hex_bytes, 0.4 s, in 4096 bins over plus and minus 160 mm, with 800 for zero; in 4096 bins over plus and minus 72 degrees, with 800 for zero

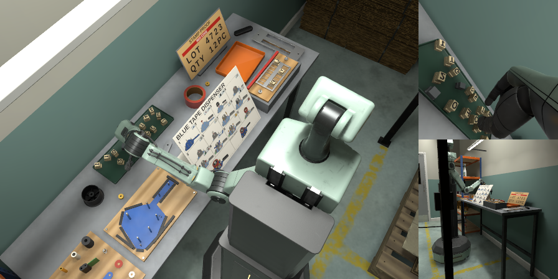R -330 1323 769, 23 89 40, -81 -4 58, 14, tips 19 33 149, 21 79 150, 8 52 90, -13 48 80. Base. Camera 2296, -2 87 50, 100 2 0

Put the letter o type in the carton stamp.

A10825A087DB8057C2E0F800800800800800800800800800800800800800800800
